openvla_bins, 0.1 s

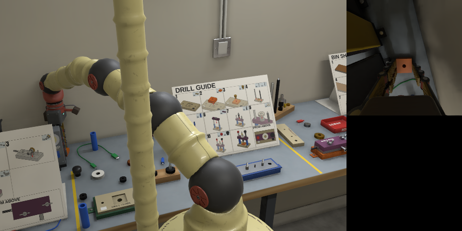R -457 133 1420, 3 92 40, -3 -40 92, 43. Base. Camera 765, -3 -90 -44

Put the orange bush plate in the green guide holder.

128 124 126 128 128 128 63 128 128 128
